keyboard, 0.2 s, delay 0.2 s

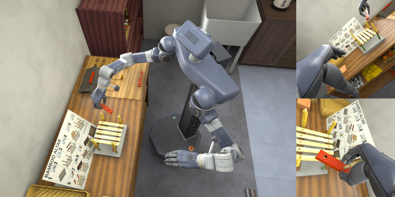R -295 1108 641, 2 100 1, -63 2 -78, 18, tips 15 30 124, 24 63 125, 6 64 125, -10 42 56, -22 42 51. L 148 979 262, -23 97 6, 94 24 -25, 96, tips 15 12 123, 21 -106 124, 4 -106 125, -13 -107 122, -28 -104 102. Base. Camera 1374, 0 85 53, 100 0 0

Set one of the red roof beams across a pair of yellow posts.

R> d4 r7 s46 q6 x15
